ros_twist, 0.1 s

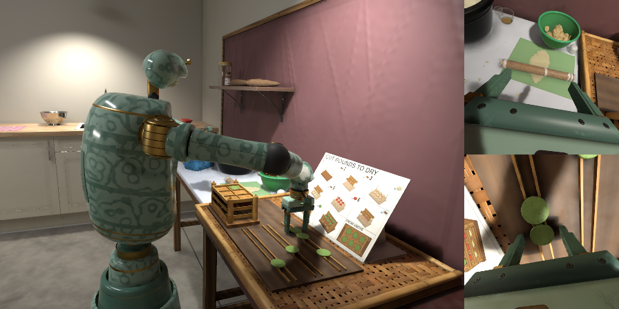R 565 -201 60, -1 -1 -100, -100 0 1, 66. L 461 403 203, 77 4 -64, 5 -100 -1, 110. Base. Camera -45 -1102 563, 35 91 -21, 93 -35 3

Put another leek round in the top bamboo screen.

right_twist: {linear: {x: 0.000, y: 0.000, z: 0.000}, angular: {x: 0.00, y: 0.00, z: 0.00}}
right_gripper: {position: 0.066}
left_twist: {linear: {x: 0.000, y: 0.000, z: 0.000}, angular: {x: 0.00, y: 0.00, z: 0.00}}
left_gripper: {position: 0.110}
cmd_vel: {linear: {x: 0.000, y: 0.000}, angular: {z: 0.00}}
